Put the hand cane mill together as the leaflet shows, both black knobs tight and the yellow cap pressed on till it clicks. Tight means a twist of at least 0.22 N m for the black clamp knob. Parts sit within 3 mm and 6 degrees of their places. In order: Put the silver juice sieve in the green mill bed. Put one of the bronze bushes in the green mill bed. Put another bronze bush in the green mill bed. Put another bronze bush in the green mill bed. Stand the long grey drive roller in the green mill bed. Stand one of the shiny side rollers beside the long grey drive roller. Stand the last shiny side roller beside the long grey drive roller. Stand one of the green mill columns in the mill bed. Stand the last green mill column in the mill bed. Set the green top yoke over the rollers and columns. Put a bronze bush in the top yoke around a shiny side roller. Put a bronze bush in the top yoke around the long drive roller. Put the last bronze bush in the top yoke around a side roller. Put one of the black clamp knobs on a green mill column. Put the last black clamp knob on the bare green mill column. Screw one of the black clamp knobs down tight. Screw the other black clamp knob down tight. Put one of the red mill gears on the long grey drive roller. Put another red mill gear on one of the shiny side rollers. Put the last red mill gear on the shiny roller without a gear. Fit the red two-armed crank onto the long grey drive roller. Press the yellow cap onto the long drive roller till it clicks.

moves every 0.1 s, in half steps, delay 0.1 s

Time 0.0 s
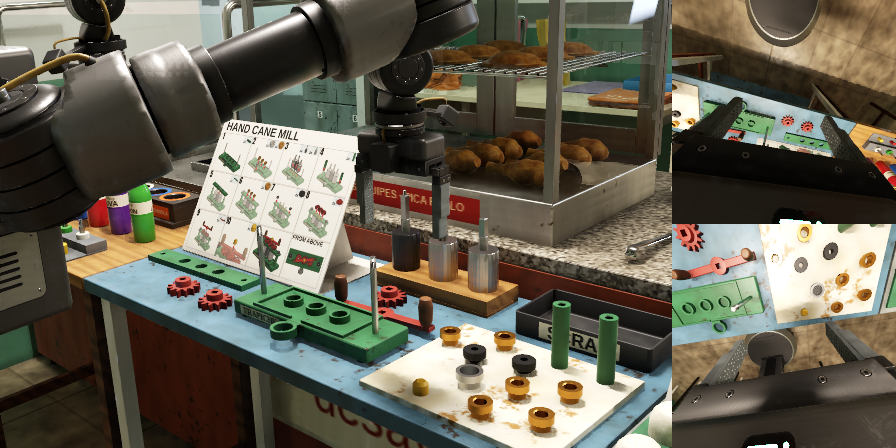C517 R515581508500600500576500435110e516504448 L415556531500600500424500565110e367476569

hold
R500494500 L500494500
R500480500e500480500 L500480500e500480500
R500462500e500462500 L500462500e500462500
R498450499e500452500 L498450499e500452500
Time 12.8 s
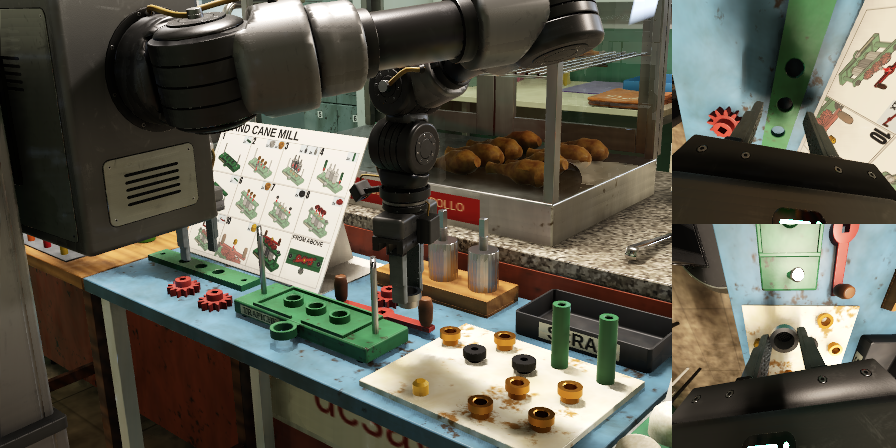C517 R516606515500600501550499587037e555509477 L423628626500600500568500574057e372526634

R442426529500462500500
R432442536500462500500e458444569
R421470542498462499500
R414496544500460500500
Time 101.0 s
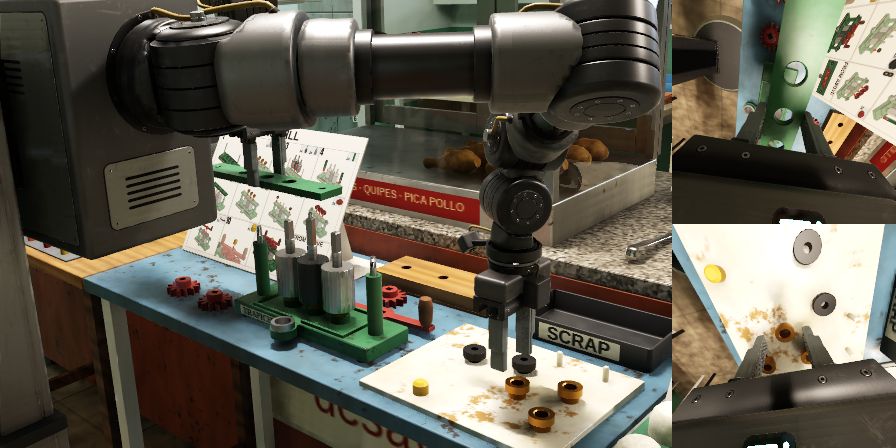C517 R550623487500600500570500572050e557520437 L466580573499600500569500573048e423488610

L563504419e570508431
L552510431e558512439
L538510451e542512455
L525508466e528510468
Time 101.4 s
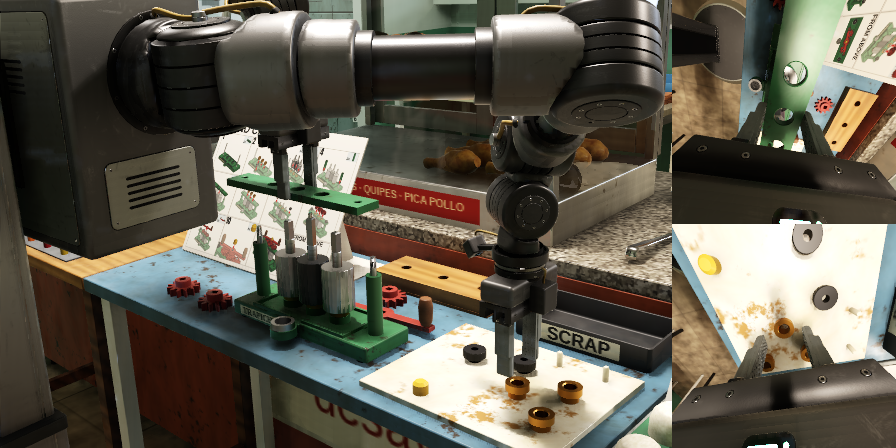C517 R550623486500600500570500572050e557520436 L479581556500600500569500572048e438490596

L512500486e512502484
L503496497e502498494
Le498496499
L497492500
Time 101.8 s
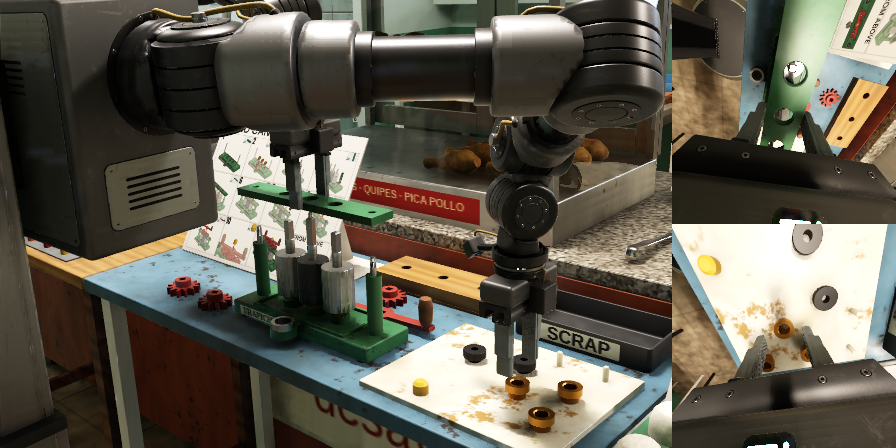C517 R550623486500600500570500572050e557520436 L483584552500600500569500572048e442492592

hold
hold
hold
R498498499
L496492499
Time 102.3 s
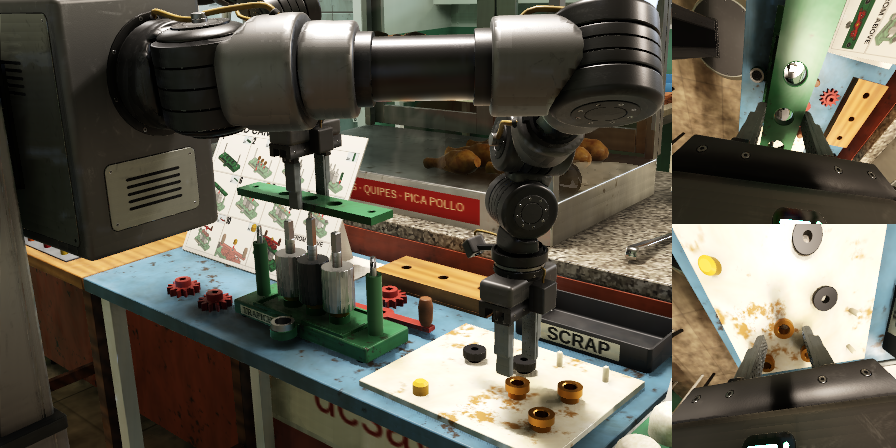C517 R550623486500600500570500572050e557520436 L482583552500600500569500572048e441492592

hold
L498492499
hold
hold
L498502499
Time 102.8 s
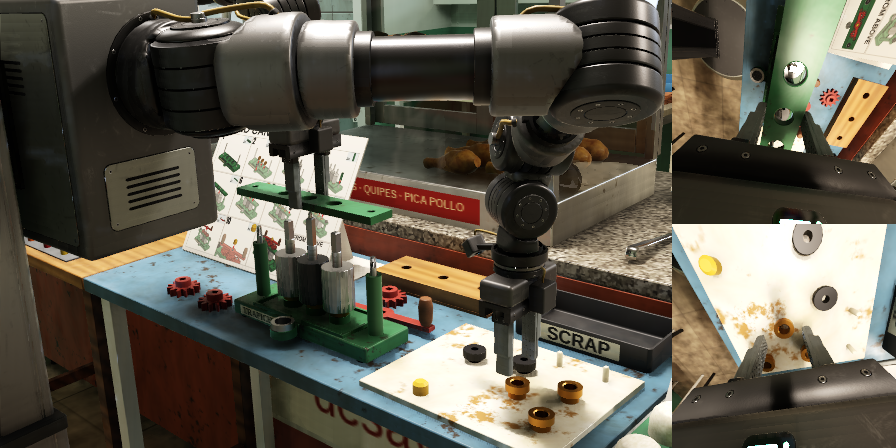C517 R550623486500600500570500572050e557520436 L482583552500600500569500572048e441492592

L500514497501502498500
L500526497
L498534499
L500538500
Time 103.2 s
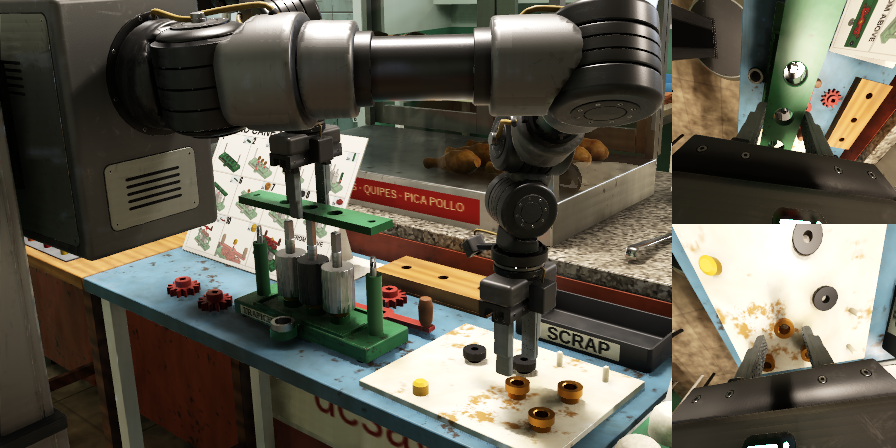C517 R550623486500600500570500572050e557520436 L483588552501600501570499571048e442495592

L499536502
L497526500
L498518499e505512497
L498512499e504510498
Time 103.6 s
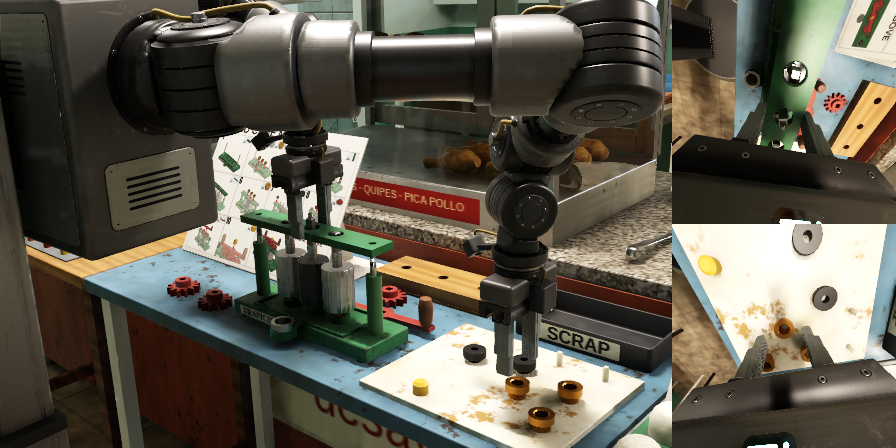C517 R550623486500600500570500572050e557520436 L483596552501600500570499571048e444501592

L498512499e503510500
L498516499e504514498
L498522499e505516497
L498522499e504516498
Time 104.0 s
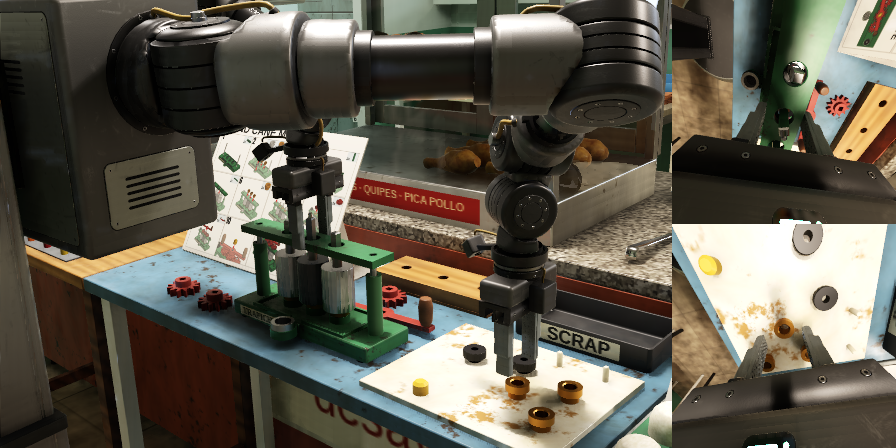C517 R550623486500600500570500572050e557520436 L483601552501600501570499571048e445504592

L498520499e503514500
L498512499e504510495
L498506499e503506497
Le500502500
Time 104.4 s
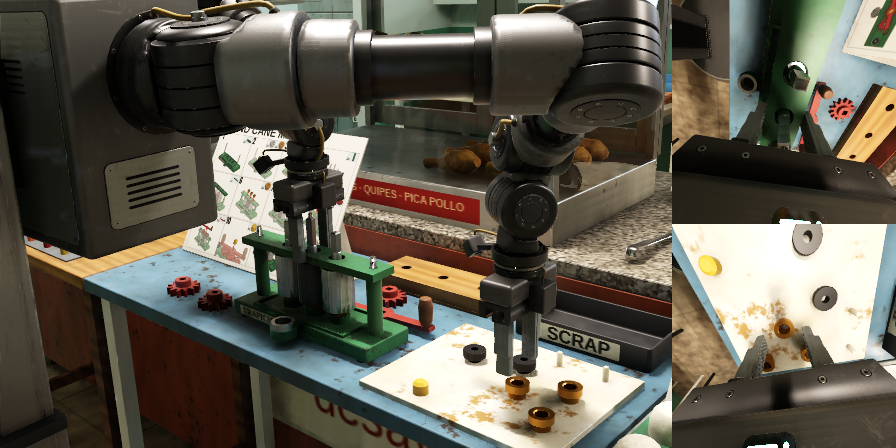C517 R550623486500600500570500572050e557520436 L483605552501600501570499571048e446508592

hold
hold
hold
R500514500
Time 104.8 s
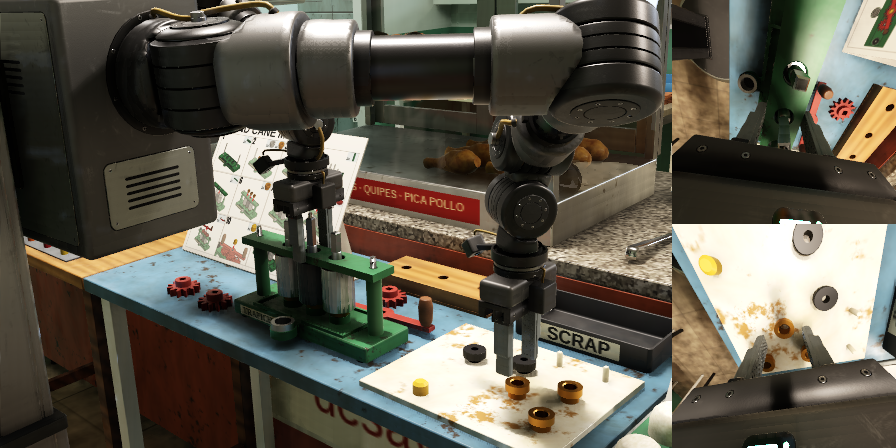C517 R550623486500600500570500572050e557520436 L483605552500600501570499571048e446508592

R501528498e499526502
R501536498e499536502
R500532497500500500491
R498524499
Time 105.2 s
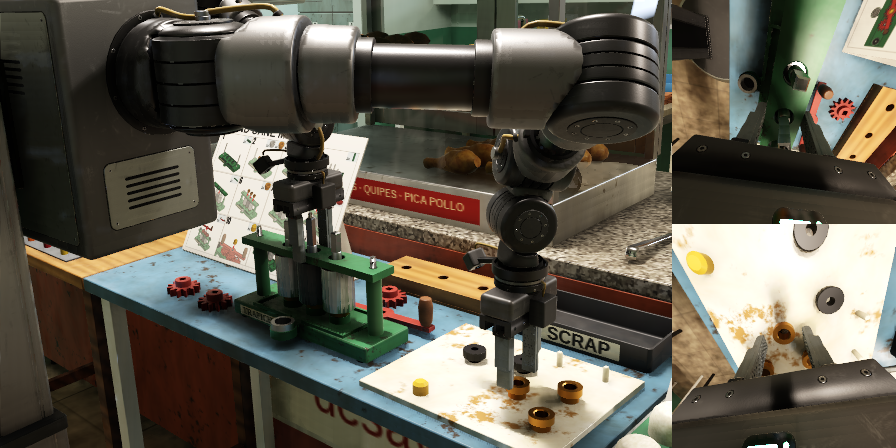C517 R551629486500600500570500572050e557524436 L482605552500600501570499571048e446508592

R497514500
R499506502
R500502500
hold
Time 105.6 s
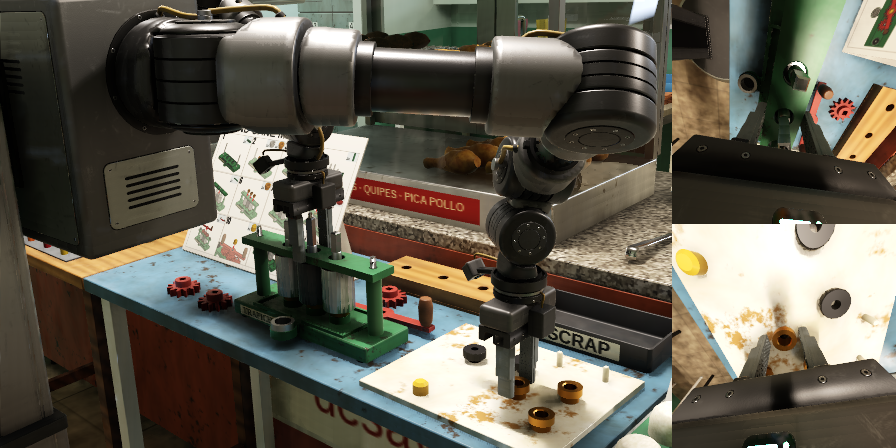C517 R550631486500600500570500572041e557527437 L482605552500600501570499571048e446508592

R500500500500500500460
R500498500
hold
hold
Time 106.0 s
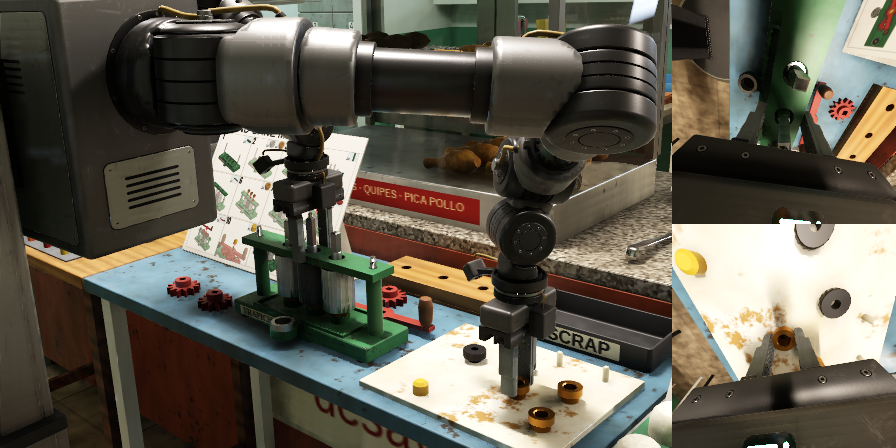C517 R550632486500600500570500572029e557527437 L482605552500600501570499571048e446508592

hold
hold
L500494500
hold
hold
hold
L498492499
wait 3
R498490499 L498500499500500500514
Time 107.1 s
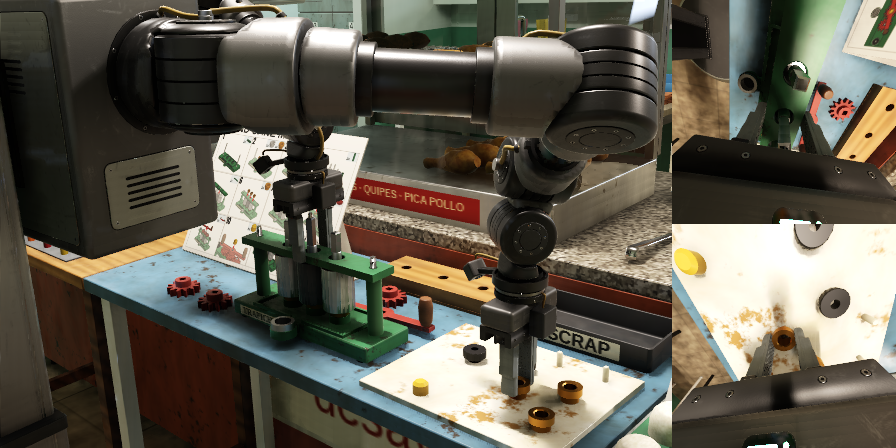C517 R551632486500600500570500572029e557527437 L482605552501600501570499571048e446508592

R496478502 L498498499500500500510
R487466512 L498486499
R472458526 L499474502
R456446544 L499456502
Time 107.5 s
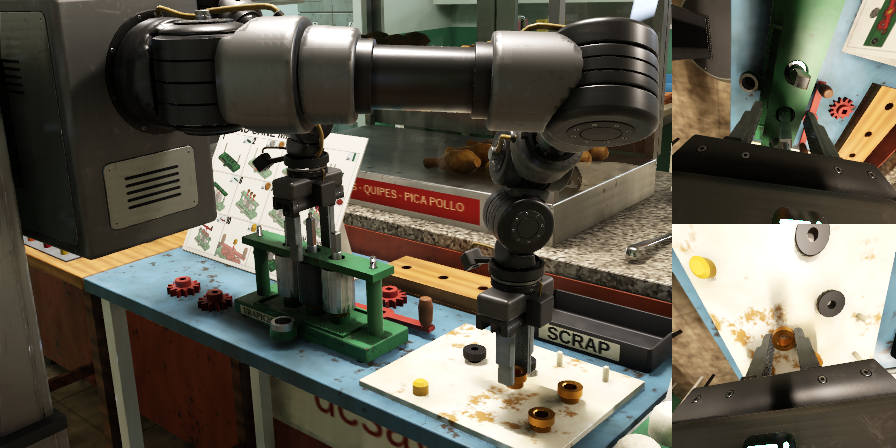C517 R549627488500600500570500572029e557525436 L482603551501600501570499571058e446507592

R443436553 L499440502
R435428563 L499424502
R431428564e503454582 L493420505501500498490
R428430567 L469436526
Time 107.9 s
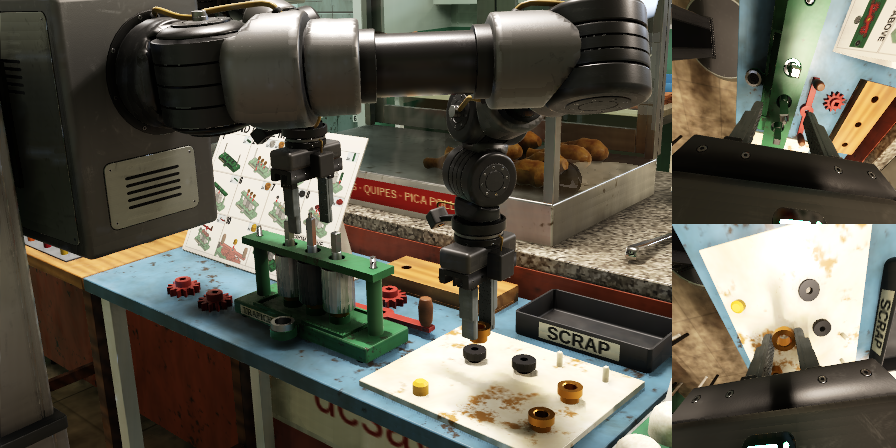C517 R538614499500600500570500572029e558520446 L482591552501600501570499571058e444499592

R425432570 L438462552500500500500e443464556
R426436573e481434603 L420478573e427472572
R423436576e473428607 L412480580
R424440572e466436600 L412482577499500502500
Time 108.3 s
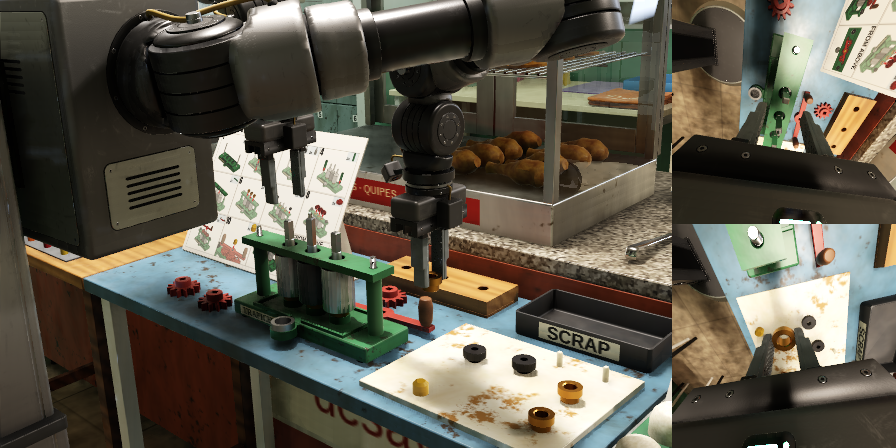C517 R523601513500600500570500572029e557509466 L470583562502600501570498571048e433491602

R424440572 L411482574
R424444572 L411484574
R421446575 L412486577
R420450576 L412490580e390480547
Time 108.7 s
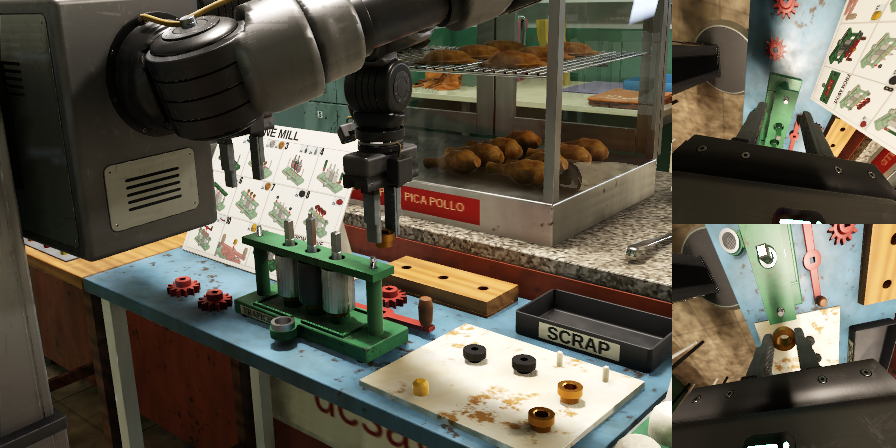C517 R508589527500600500570500572029e549497486 L453579578501600501570499571048e414488616

R419454578 L410490578e388470535
R418458579 L410490578499500502500e383480531
R419464578 L411494574e381500529
R416474581 L412498577
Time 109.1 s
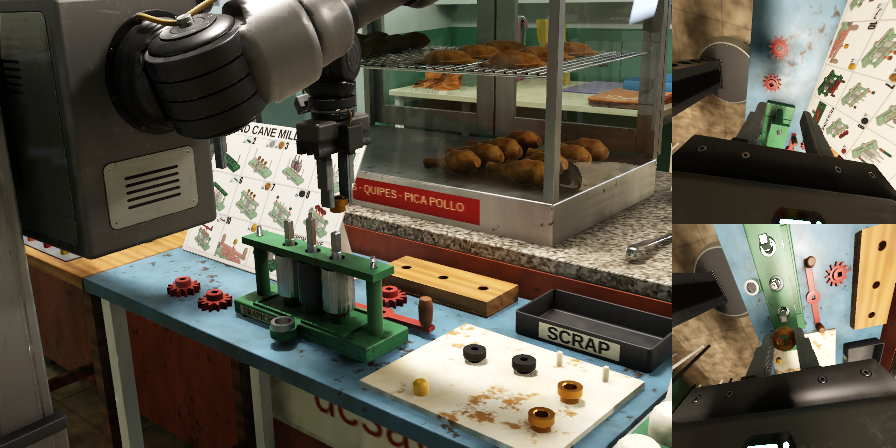C517 R491580543500600499570500572029e536490504 L435577594501600500570499571048e391485624

R417488579 L413502575
R427512569 L418504572500498503500
R445532553e446522556 L428508564
R471542530e468526536 L445508548
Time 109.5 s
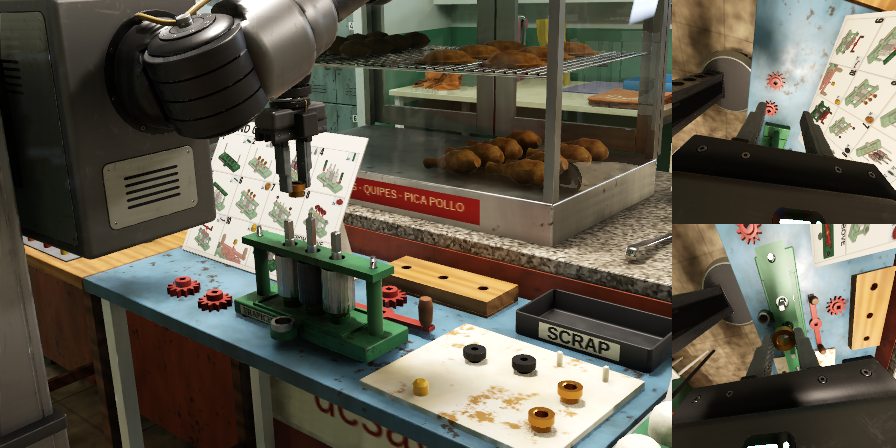C517 R475579558500600499570500572029e521489520 L417578609500600499570500572048e366488629

R489538512 L461508532
R499524502 L480504517
hold
hold
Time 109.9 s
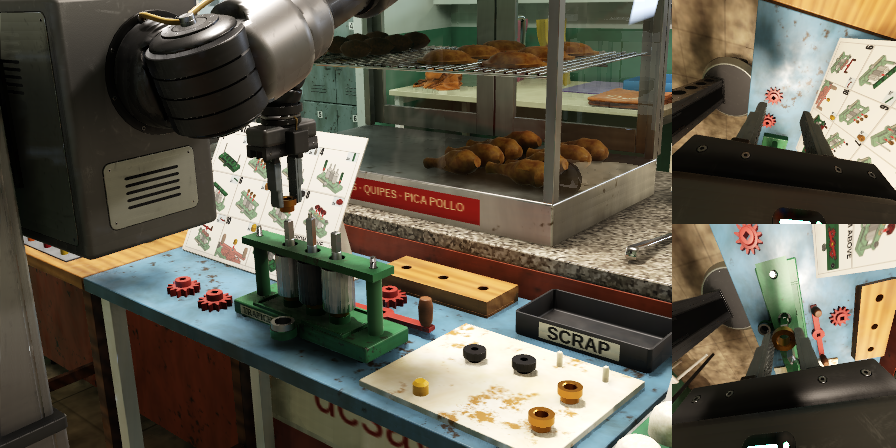C517 R473586561500600500570500572029e517493526 L410580615500600500570500572048e355492629

hold
R498506499
R499516502
R499526502
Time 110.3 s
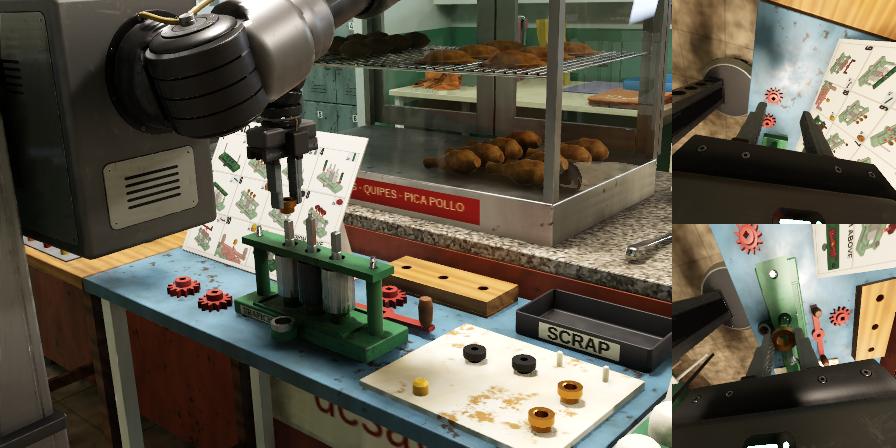C517 R473587561500600500570500572029e517494526 L410579615500600500569500572048e355492629

R500530500
R500532500
R500532500
R500528500
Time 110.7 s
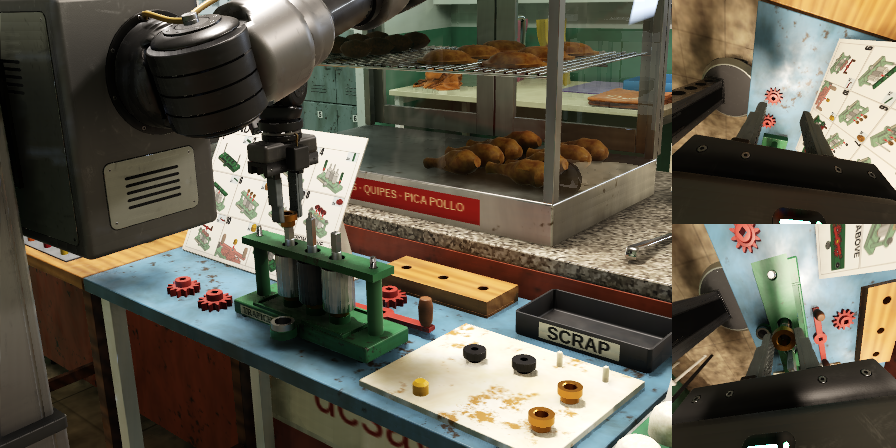C517 R473593561500600500570500572029e517498527 L410579615500600500569500572048e355492629

R498520499
R498518499
R498518499
R500524500
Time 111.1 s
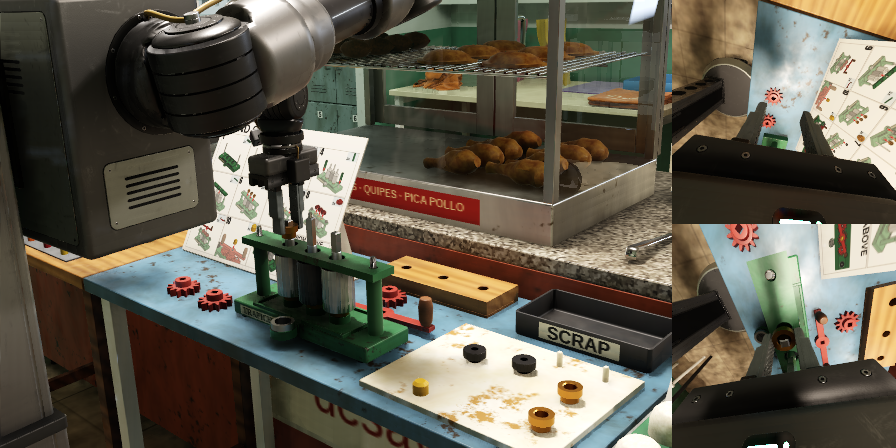C517 R473597561500600500570500572029e517502528 L410579615500600500569500572048e355492629

R500526500
R498522499
R498514499
R498508499
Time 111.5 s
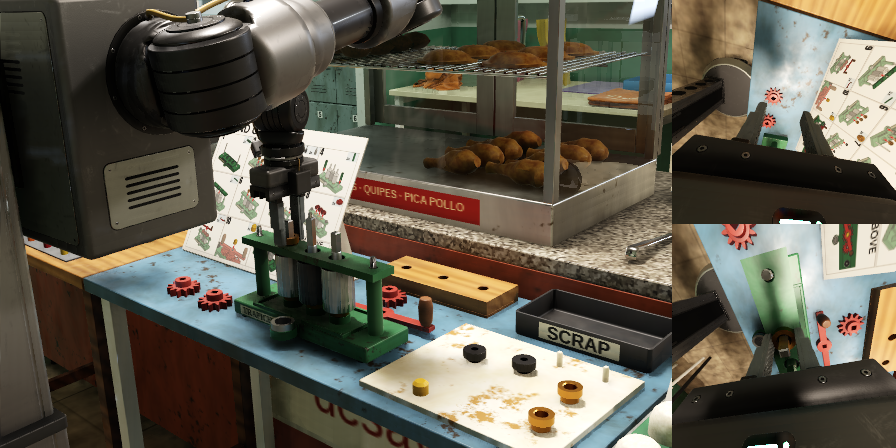C517 R473602561500600500570500572029e517506529 L411579615500600500569500572048e355492629

hold
hold
R500500500
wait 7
R500500500500500500515
R500500500500500500513
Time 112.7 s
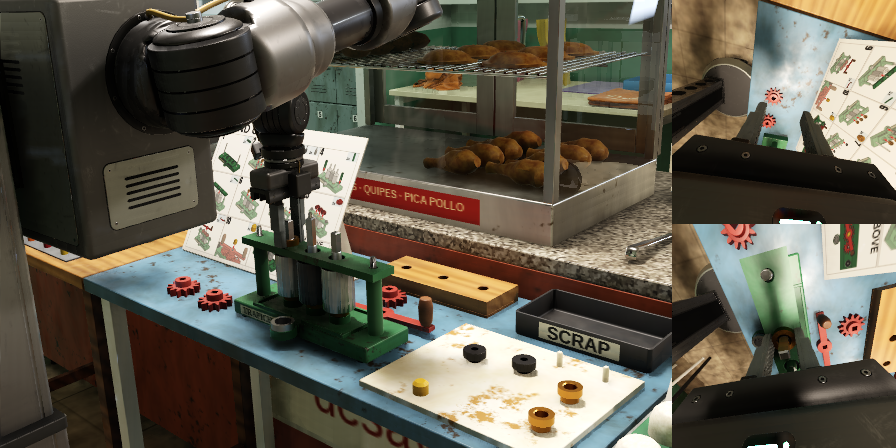C517 R473603561500600500570500572029e517507529 L410579615500600500569500572048e355492629

hold
hold
R500496500
R498484499
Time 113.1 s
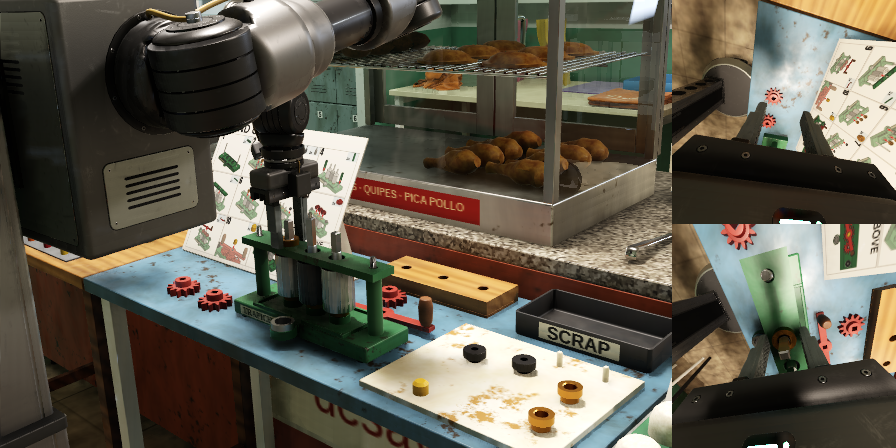C517 R473603561500600500570500572042e517507529 L410579615500600500569500572048e355492629

R498466499
R500448497
R505438494500500500508
R525438477
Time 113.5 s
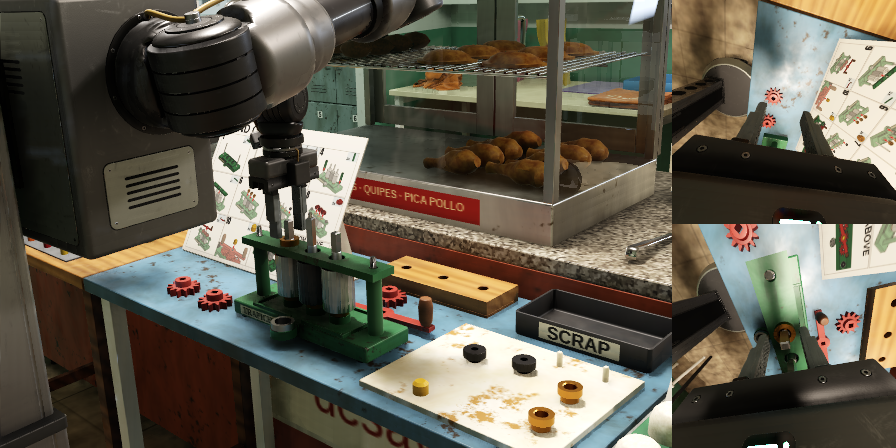C517 R473596561500600500570500572042e517502528 L410580615500600500569500572048e355492629

R550448458
R571472440e566472433
R585494431e574488424
R590510424e577502418
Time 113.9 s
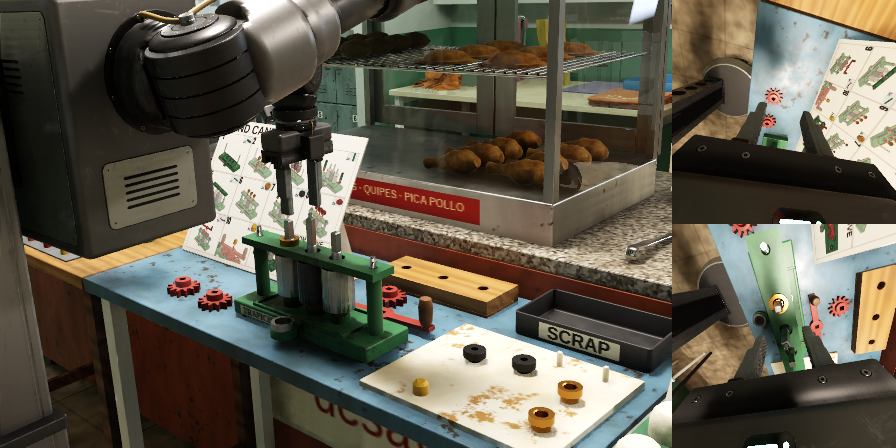C517 R481586554500600500570500572050e526494519 L410580615500600500569500572048e355492629

R589518426e575510414
R587524425e569514412
R586526426 L500500500
R587528425
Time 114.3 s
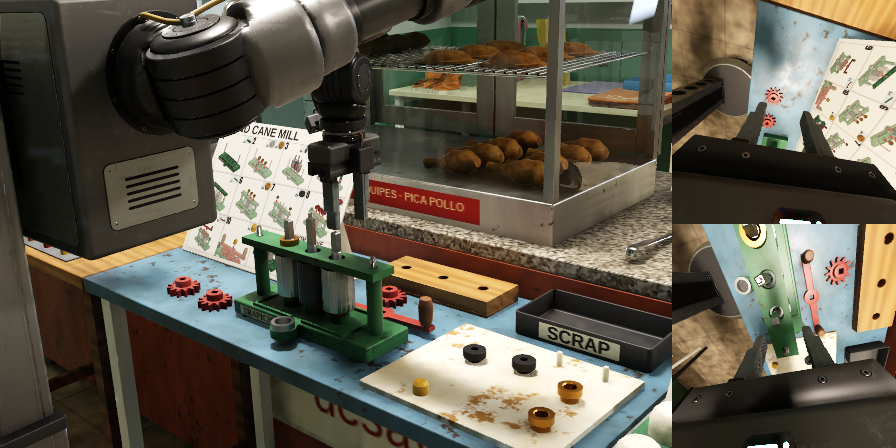C517 R499590539500600500570500572050e541496501 L410579615500600500569500572048e355492629

R587532425
R587534428
R586536426
R584536428e531526397
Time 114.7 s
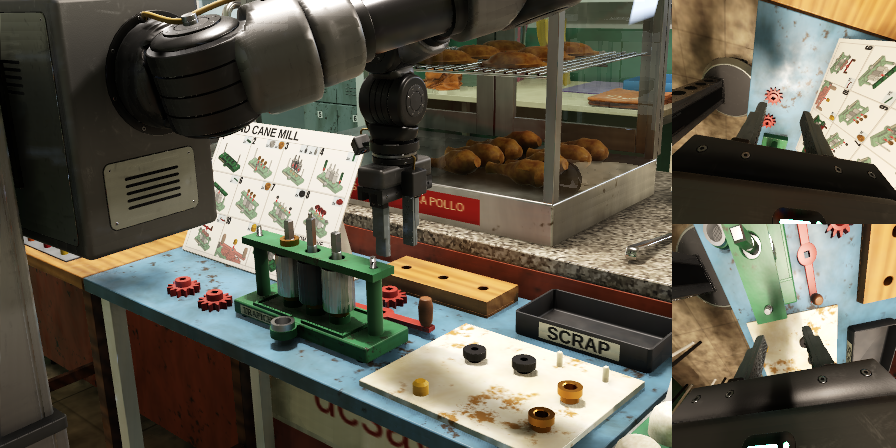C517 R517596524500600500570500572050e552502481 L411579615500600500569500572048e355492629

R584538428e525526395
R583540429e519528400
R583542429e512530404
R585544431e507530407
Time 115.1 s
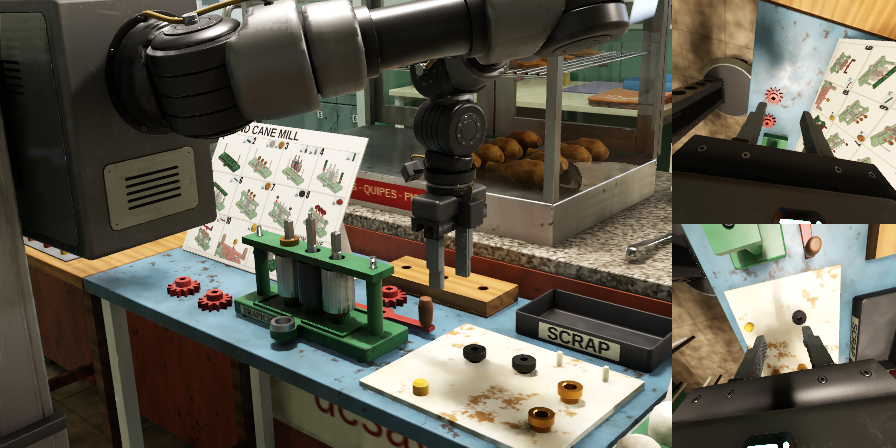C517 R534604509500600500570500572050e557508460 L411579615500600500569500572048e355492629

R583544432e501530416
R582546431e498530424
R579546434
R574546437e493538441
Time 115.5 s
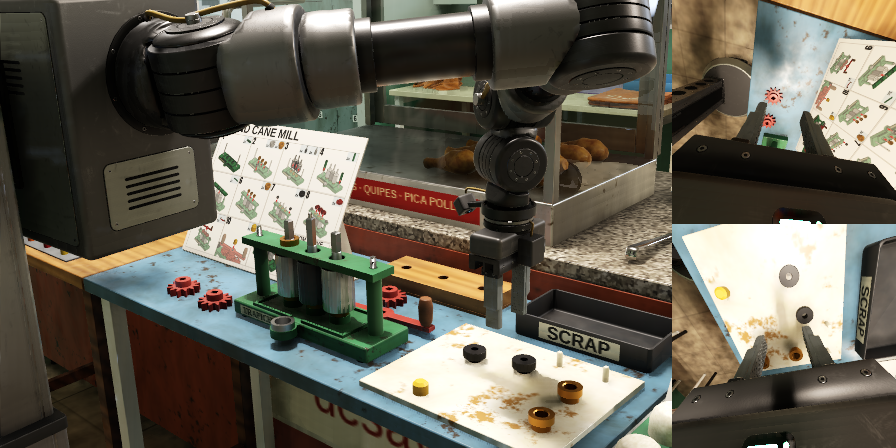C517 R551613495500600500570500572050e558514443 L411579615500600500569500572048e355492629

R566542446
R551534457
R533524471
R517512486
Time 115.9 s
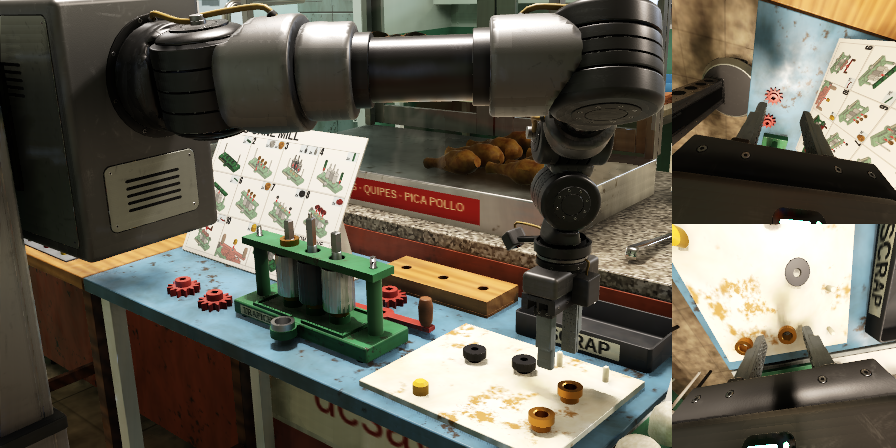C517 R564621484500600500570500572050e557520433 L411579615500600500569500572048e355492629

hold
R500500500
hold
Re502496504
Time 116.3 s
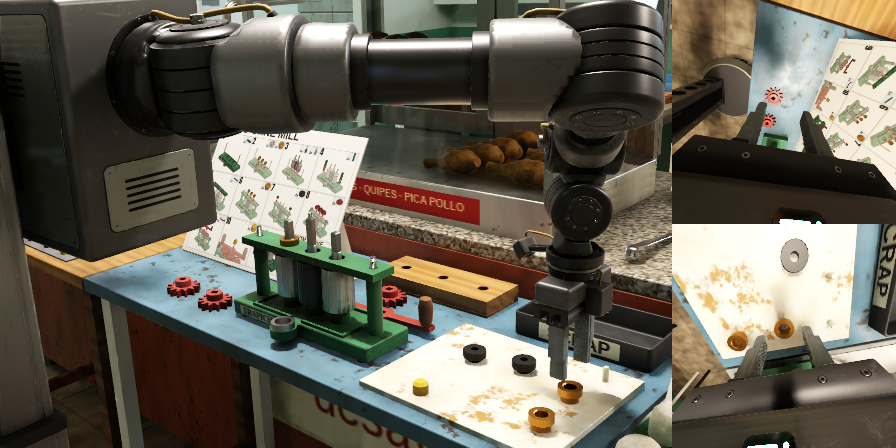C517 R566623482500600500570500572050e556521432 L411579615500600500569500572048e355492629

R500510500
R500524500
R498534499
R500532500500498500491
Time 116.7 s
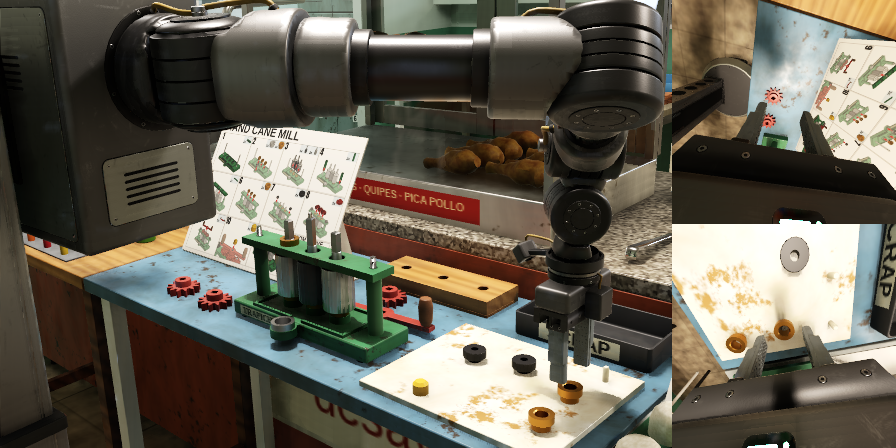C517 R566625482500600500570500572050e557522433 L411579615500600500569500572048e355491629

R500528500
R500520500
R500510500
hold
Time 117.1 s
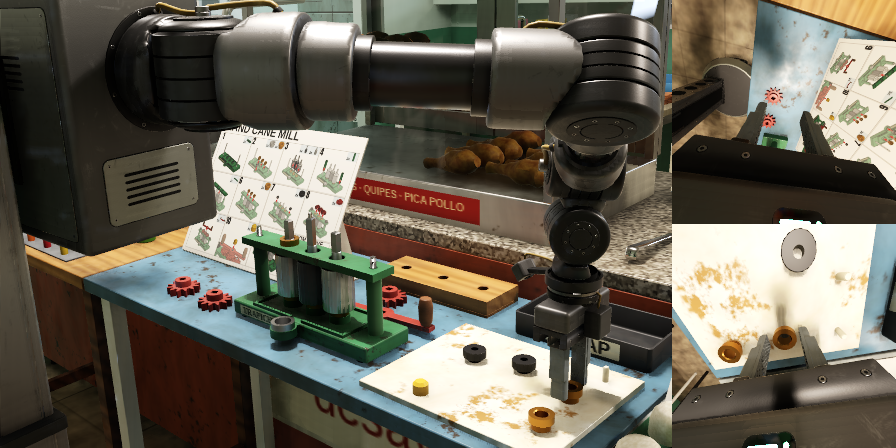C517 R566631482500600500569500572041e557525434 L411579615500600500569500572048e355491629

R500500500
R500500500500500500460
hold
hold
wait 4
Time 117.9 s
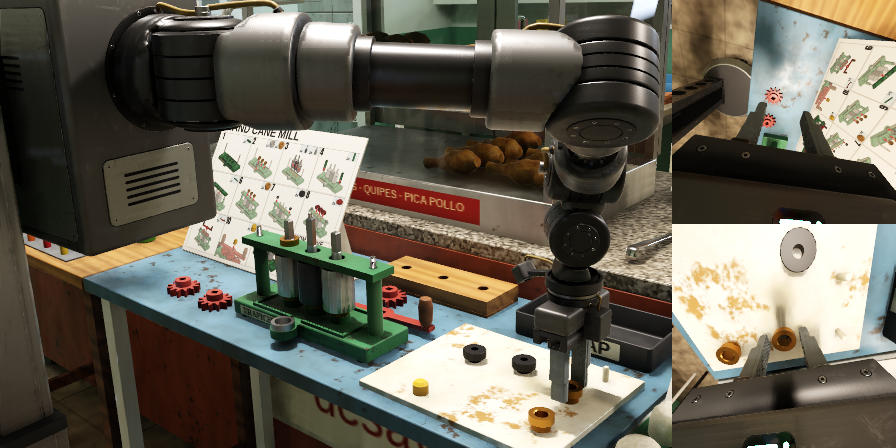C517 R566632482500600500569500572038e557525435 L411579615500600500569500572048e355491629

hold
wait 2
R500490500
R497480500
R483478514
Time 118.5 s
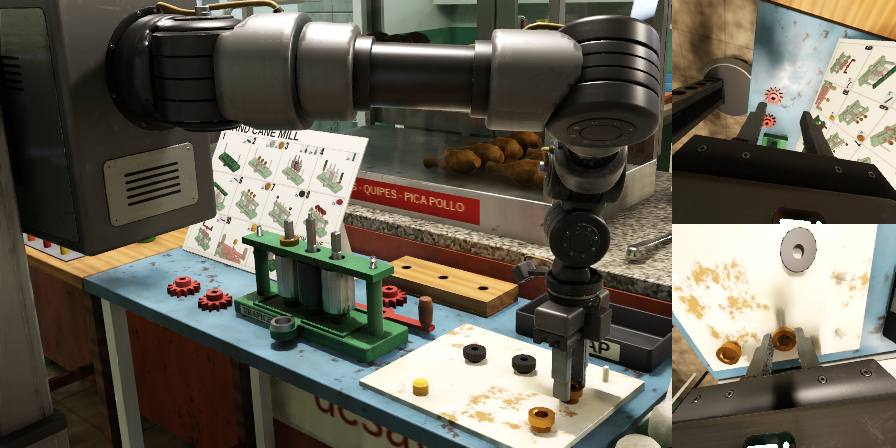C517 R566631482500600500569500572030e557525435 L411579615500600500569500572048e355491629

R464478529e504486520
R445472545e507486535
R434464557e507482543
R425456565e506480551
